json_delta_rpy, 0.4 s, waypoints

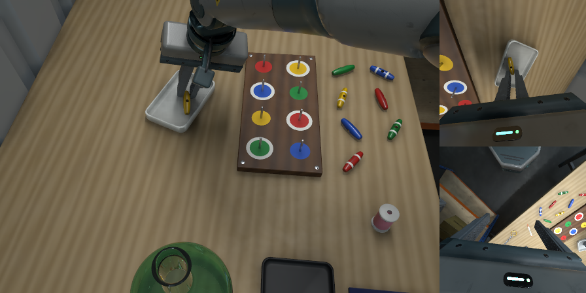R 599 67 1023, 0 0 -100, 0 100 0, 128. L 768 570 826, 37 8 -93, 47 84 26, 12. Camera 310 790 1357, 49 -30 -82, -56 -83 -2

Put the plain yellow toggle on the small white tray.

{"right": {"position": {"x": 0.4, "y": 0.0, "z": -0.3}, "rotation": {"roll": 0.1, "pitch": 0.0, "yaw": 0.0}}, "left": {"position": {"x": 0.1, "y": -0.3, "z": 0.0}, "rotation": {"roll": 0.3, "pitch": 0.4, "yaw": 0.0}, "grip": 0.21}}
